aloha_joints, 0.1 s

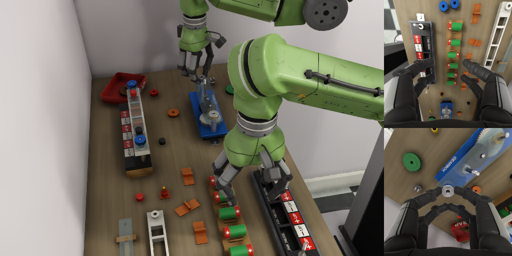R joints 17 -4 20 89 132 131 69, 438 -308 90, 1 0 -100, 69 72 0, 19, tips 18 -17 146, 18 18 146, -18 6 142, -18 -6 142. L joints -5 -22 50 82 125 142 -50, 426 165 150, 0 0 -100, 100 0 0, 55, tips 18 36 146, 18 -36 146, -18 -36 147, -18 36 146. Torso joints 834. Base. Camera 587 585 683, -11 -74 -66, -98 17 -3
[-0.095, -0.390, 0.880, 1.426, 2.176, 2.473, -0.871, 0.44, 0.018, 0.036, 0.146, 0.018, -0.036, 0.146, -0.018, -0.036, 0.147, -0.018, 0.036, 0.146, 0.301, -0.078, 0.349, 1.555, 2.309, 2.292, 1.200, 0.15, 0.018, -0.017, 0.146, 0.018, 0.018, 0.146, -0.018, 0.006, 0.142, -0.018, -0.006, 0.142, 0.834, 0.000, 0.000, 0.000]

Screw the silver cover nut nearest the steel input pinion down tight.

[-0.095, -0.390, 0.879, 1.426, 2.177, 2.472, -0.871, 0.44, 0.018, 0.035, 0.146, 0.018, -0.036, 0.147, -0.018, -0.036, 0.147, -0.018, 0.036, 0.147, 0.318, -0.073, 0.310, 1.598, 2.294, 2.310, 1.632, 0.03, 0.018, -0.005, 0.142, 0.018, -0.001, 0.139, -0.018, 0.000, 0.140, -0.018, -0.001, 0.140, 0.834, 0.000, 0.000, 0.000]
